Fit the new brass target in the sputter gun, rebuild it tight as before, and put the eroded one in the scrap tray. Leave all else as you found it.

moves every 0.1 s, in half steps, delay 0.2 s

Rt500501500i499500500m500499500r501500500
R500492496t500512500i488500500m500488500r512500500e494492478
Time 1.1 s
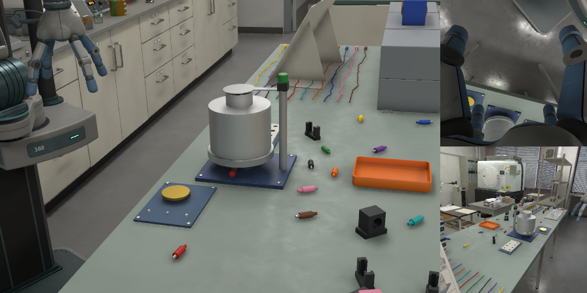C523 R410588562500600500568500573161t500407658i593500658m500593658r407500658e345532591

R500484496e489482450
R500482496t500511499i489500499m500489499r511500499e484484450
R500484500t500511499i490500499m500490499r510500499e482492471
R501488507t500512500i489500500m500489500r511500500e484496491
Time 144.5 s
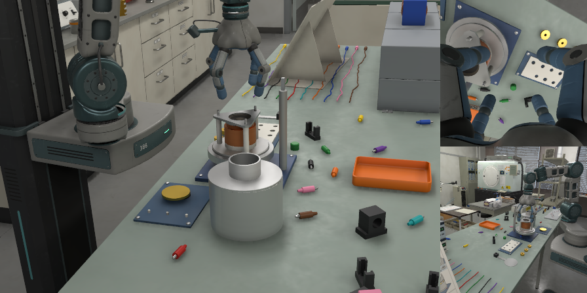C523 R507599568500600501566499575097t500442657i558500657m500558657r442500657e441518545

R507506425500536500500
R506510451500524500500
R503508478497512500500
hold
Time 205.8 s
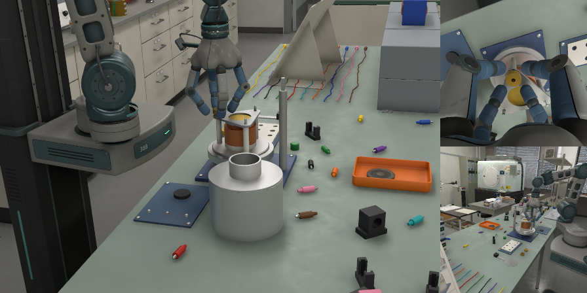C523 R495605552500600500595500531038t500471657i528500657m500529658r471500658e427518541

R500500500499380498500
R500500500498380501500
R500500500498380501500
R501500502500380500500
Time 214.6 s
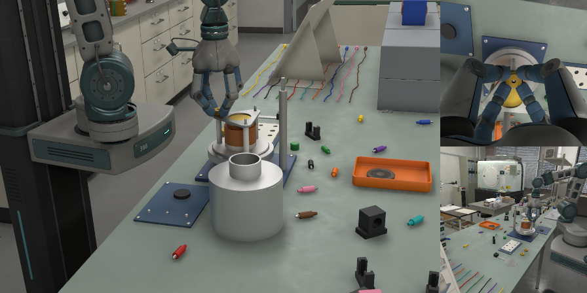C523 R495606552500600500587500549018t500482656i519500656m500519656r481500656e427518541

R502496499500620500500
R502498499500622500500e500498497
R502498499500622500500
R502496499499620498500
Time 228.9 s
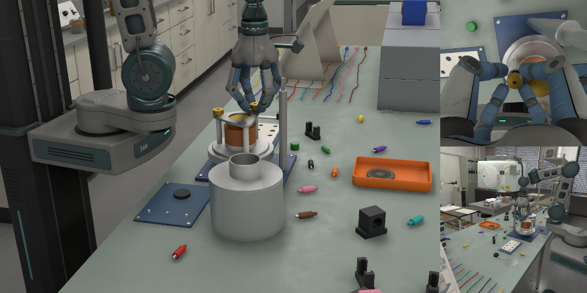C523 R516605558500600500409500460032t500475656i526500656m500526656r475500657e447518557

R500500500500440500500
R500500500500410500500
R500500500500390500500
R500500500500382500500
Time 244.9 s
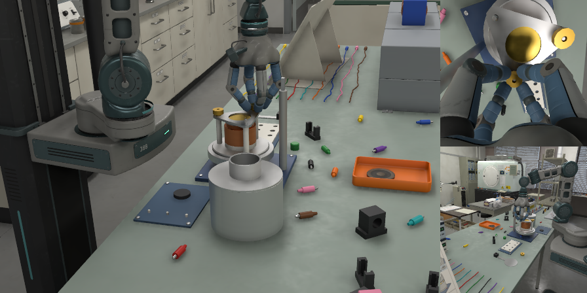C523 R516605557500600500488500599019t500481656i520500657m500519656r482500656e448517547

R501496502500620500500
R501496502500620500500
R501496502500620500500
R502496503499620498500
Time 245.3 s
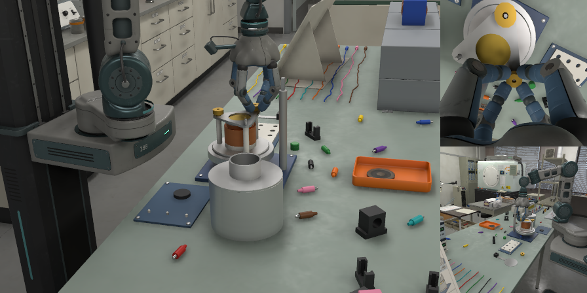C523 R516605557500600500570500572019t500481656i520500657m500519656r482500656e448517547

R502496503499620498500
R504496502502620499500
R504496502502620499500
R504496502499620498500e500500503
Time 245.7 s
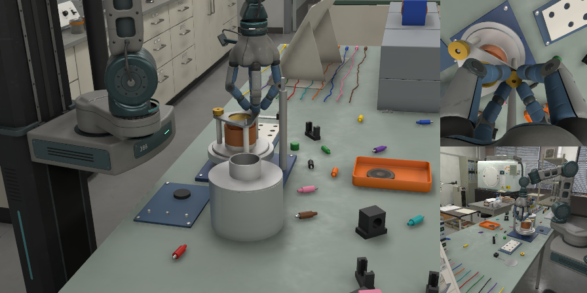C523 R516605557500600500600500490019t500481656i519500657m500519656r482500656e448517549

R504496502499620498500
R503496500500620497500
R504496502502620499500
R504496499500620500500
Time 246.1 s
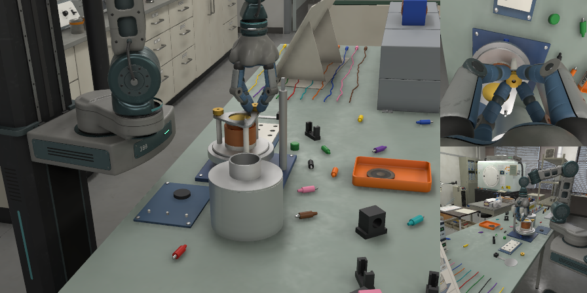C523 R516606557500600500555500416019t500481656i519500657m500519656r481500656e448517550

R504496499500620500500
R503496500499622498500i483499491r516499492
R503496500499622498500i483499491r516499492e497502512
R503496500499618498500i483499491r516499492
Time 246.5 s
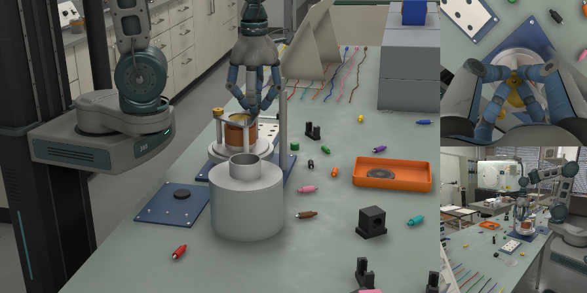C523 R516606558499600500469500405019t500482656i519500657m500520657r481500656e448518553

R503496500500608500500i483499491r516499492
R503496500500592500500t500506497i487499493m500487494r512499494
R502496499499556498500t500502499i495500498m500496498r504500498
R502496499499522498500t500499500i501500500m500501500r499500500
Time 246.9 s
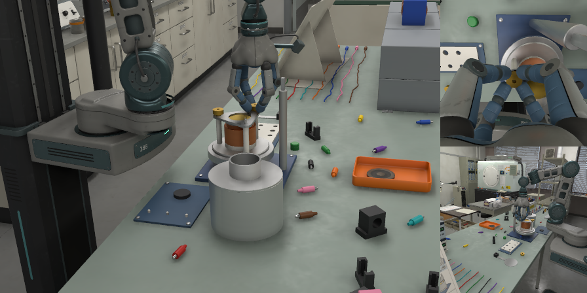C523 R516606558499600500409500459019t500482656i519500657m500520657r481500656e447518556

Rt500497500i503500500m500503500r497500500
Rt500495500i505500500m500504500r495500500
Rt500493501i507500500m500506500r493500500
Rt500494501
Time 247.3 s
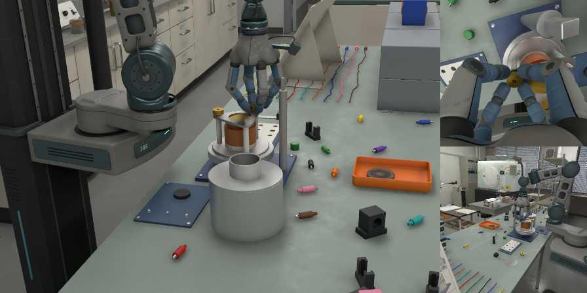C523 R516605557500600500403500476025t500479656i522500657m500523657r478500657e447518558

R500500500500496500500t500496501r496500501
R500500500500476500500
R500500500500450500500
R500500500500420500500
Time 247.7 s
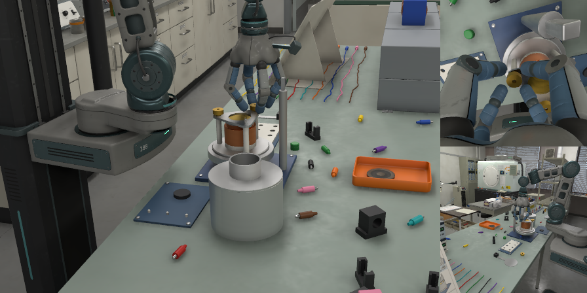C523 R516605557500600500404500472037t500473657i528500657m500528657r472500657e447518557

R500500500500396500500t500499500
R500500500500386500500e502498476
R500500500500384500500
R499500498501384502500
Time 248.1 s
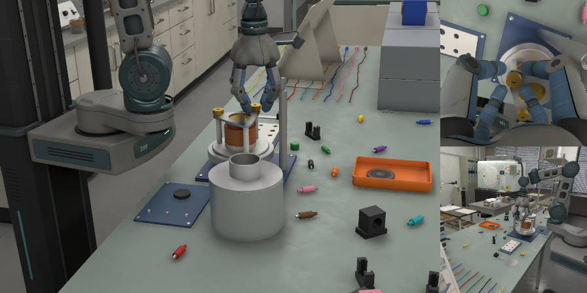C523 R516605558500600500439500420038t500472657i528500657m500528657r472500658e447518555

R500500500501384502500
R500500500500384500500
R500500500500384500500
R500500500500384500500
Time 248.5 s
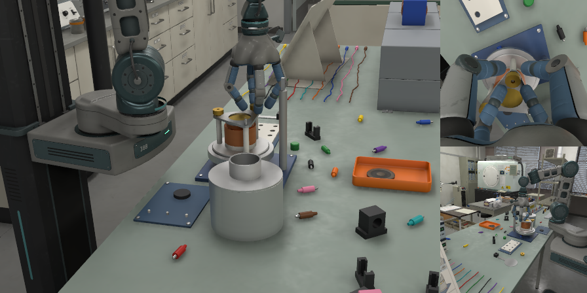C523 R516605558500600500521500402038t500471657i528500657m500528657r472500658e448518551

R500500500500384500500
R500498500500384500500
R500498500500384500500
R500500500500384500500
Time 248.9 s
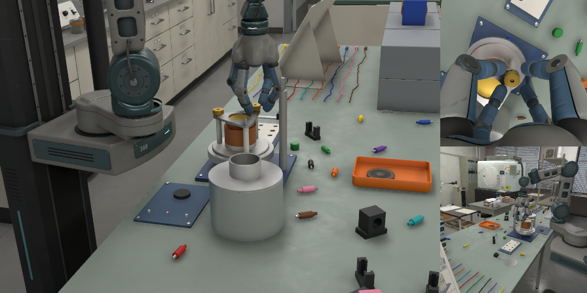C523 R516605558500600500588500453038t500471657i528500657m500528657r472500658e448517549

R500500500500386500500
R500500500500384500500
R500500500500384500500
R500500500500384500500
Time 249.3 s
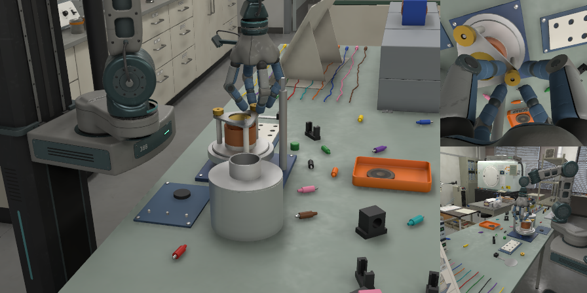C523 R516605558500600500593500536038t500471657i528500657m500528657r472500658e448517548

R500500500498384501500
R500500500500384500500
R500500500500384500500
R499500498500384500500
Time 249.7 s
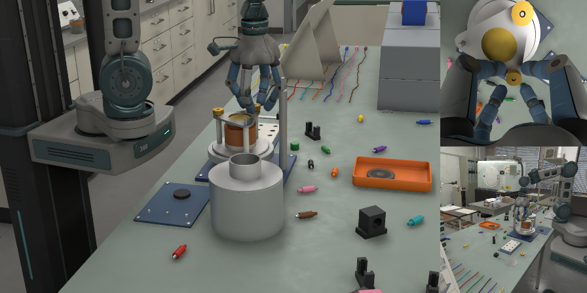C523 R516605558500600500532500595038t500471657i528500657m500528657r472500658e448517547

R500500500500384500500
R500500500500384500500
R500500500499388498500t500505500i495500500m500494500r506500500
R500500500499408498500t500511500i489500500m500488500r512500500
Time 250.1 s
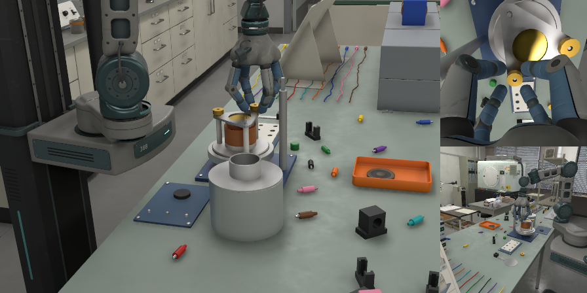C523 R516605557500600500449500586038t500471657i528500657m500528657r472500658e449518546

R500502500500434500500t500511500i489500500m500488500r512500500
R500502500500466500500t500502500i498500500m500497499r503500499
R500502500500496500500t500503497i491500495m500490494r508500495
R500502500500536500500t500510493i481500488m500480487r518500488
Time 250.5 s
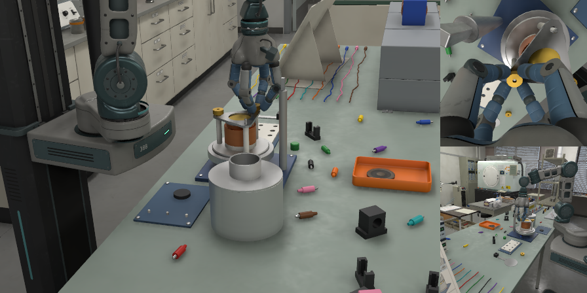C523 R516605558500600500409500542022t500481658i521500658m500521659r481500658e449518546

R500500500500574500500t500512493i479500488m500479488r520500488
R502498499500600500500t500512493i478500487m500478487r521500487
R500498500500614500500i477500487m500477487r522500487
R501498502500620500500
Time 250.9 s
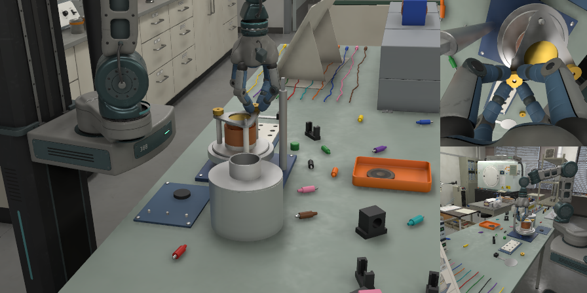C523 R516606557500600500429500571019t500482655i520500656m500519656r482500656e449518546

R501498502500620500500e499500496
R501498502500620500500t500512494
R501498502499620498500
R501498502500620500500
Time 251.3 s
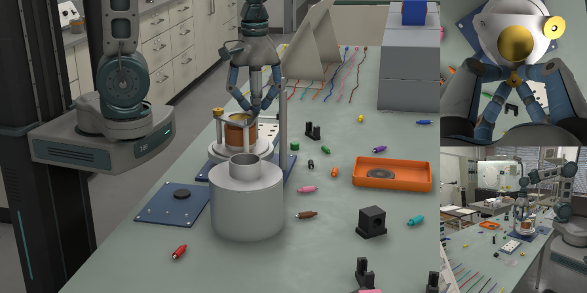C523 R516606557500600500509500600019t500481655i520500656m500519656r482500656e449518547

R501496502500620500500
R501498502500620500500
R501498502500620500500
R502496503499620498500
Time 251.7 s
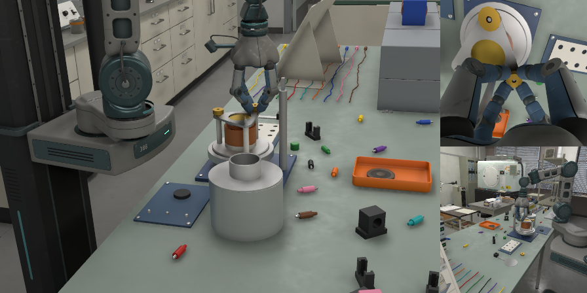C523 R516606557500600500584500555019t500481655i520500656m500519656r482500656e448517547

R502498503499620498500
R504498502502620499500
R504496502502620499500
R504496502500620500500
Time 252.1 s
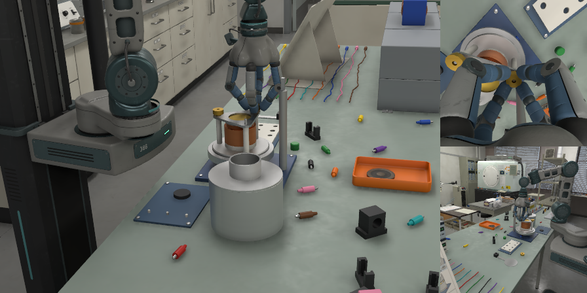C523 R516606557500600499595500469019t500481655i519500656m500519656r482500656e448517549

R504496502500620500500e501500504
R504498502499622498500
R503496500499622498500
R504496502499620498500
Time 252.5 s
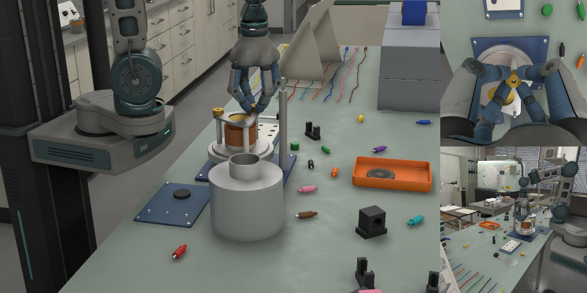C523 R516606557499600500535500406019t500481655i519500656m500519656r482500656e448517550

R503498500502620499500
R503496500502620499500
R503496500499620498500i479499487m500478487r523499486e499502513
R503498500499610498500i479499487r523499486
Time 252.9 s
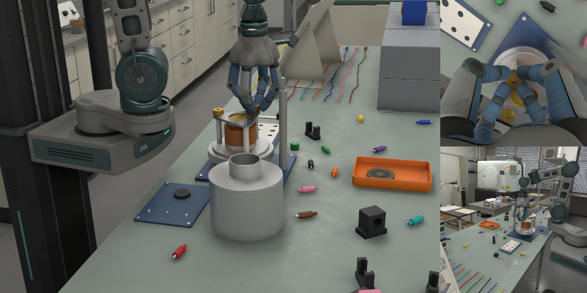C523 R516606557500600500449500414019t500481655i519500656m500519656r482500656e448518553

R503498500500592500500i479499487r523499486
R503498500500558500500i479499488r523499487
R503498500i478499487r523499486
Ri478499487r523499486
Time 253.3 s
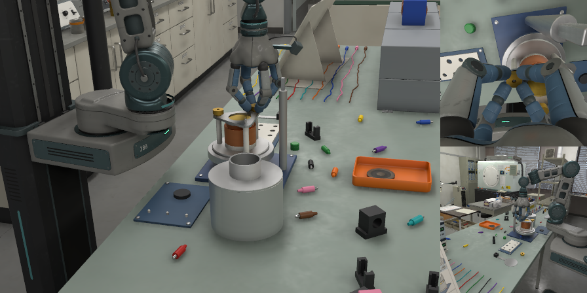C523 R516606558500600500405500469019t500482655i520500656m500520656r482500656e447518556

Ri478499487r523499486
Rt500508496i483499491m500482491r517499491
Rt500503498i494500497m500494497r506500497
Rt500499500i501500500m500501500r499500500
Rt500497500i503500500m500503500r497500500
Rt500496500i503500500m500503500r497500500
Rt500497500
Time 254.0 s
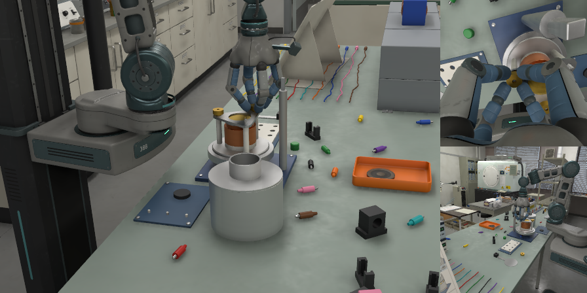C523 R516606558500600500403500474021t500481655i520500656m500521657r481500656e447518557

Rt500499500
Rt500499501i502500500m500501500r497500500
Rt500497501i503500500m500502500r496500500
Rt500496502i503500501m500503500r496500501
hold
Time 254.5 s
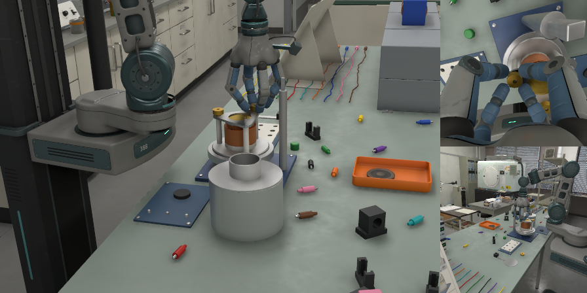C523 R516605558500600500404500474028t500477656i524500656m500524657r477500656e447518557

Rt500498501i502500501r498500501
hold
R500496500
R500476500t500499500
R498458504500492500500t500501500i499500500r501500500
R494458522500458500500t500500501i500500501r500500501
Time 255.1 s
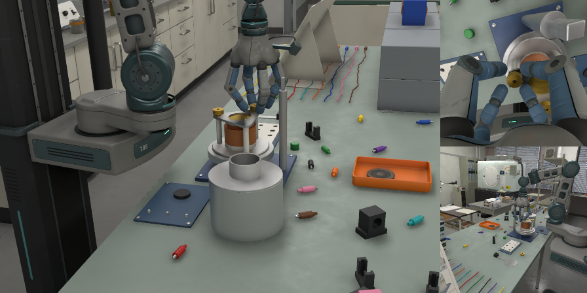C523 R516605558500600500404500474035t500473657i527500657m500527657r473500657e447518557

R489470543500422500500r500500501
R487488554500404500500m500500501r499500500
R486502555500400500500e500500483
R486510555501400502500t500500499i500500499r500500499e505498484
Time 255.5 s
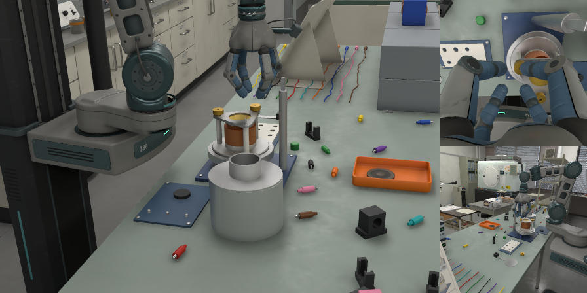C523 R515597562501600500416500446035t500473658i527500658m500527657r473500658e444519556

R486514555501400502500
R487518557500400500500
R486522555500400500500
R486524555501398502500
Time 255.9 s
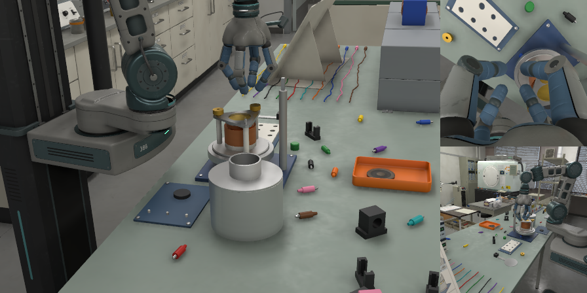C523 R512599574500600500475500403035t500473657i527500657m500527658r473500657e444519553

R486528555501398502500
R486530555500400500500
R486530555500400500500
R486532555501400502500
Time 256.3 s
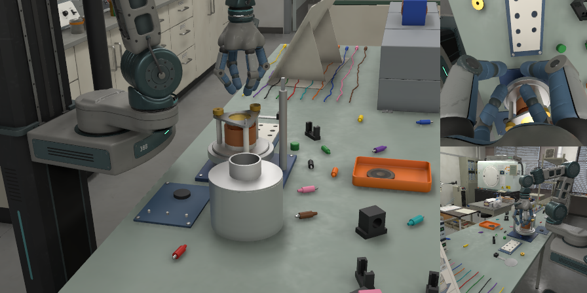C523 R509604586500600500549500413035t500473657i527500657m500527658r473500657e448518553

R487532557503398500500
R486532555503398500500
R485534553500400500500
R486534555500400500500
